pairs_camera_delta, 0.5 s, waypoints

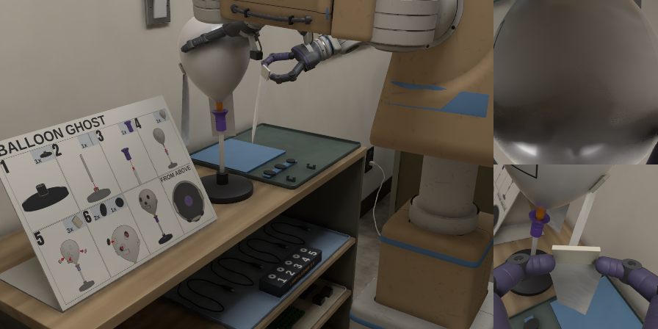R 48 -229 1410, -90 42 -14, -37 -53 76, 35, tips 0 -26 130, 0 25 131. L -63 -272 1275, -51 23 83, -80 22 -56, 126, tips 0 91 134, 0 -90 136. Base. Camera 560, 0 -93 -36

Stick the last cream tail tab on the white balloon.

R: position x=-10 y=-1 z=-87 rotation rx=-20.1 ry=+9.0 rz=+7.1 grip=-15 thumb thumb_x=+0 thumb_y=+7 thumb_z=-2 index index_x=+0 index_y=-10 index_z=-4 | L: position x=+0 y=+0 z=-1 rotation rx=-0.2 ry=-9.8 rz=-3.4 thumb thumb_x=+0 thumb_y=-3 thumb_z=+2 index index_x=+0 index_y=+7 index_z=+4 | base forward=+0 left=+0 turn_left=+0.0
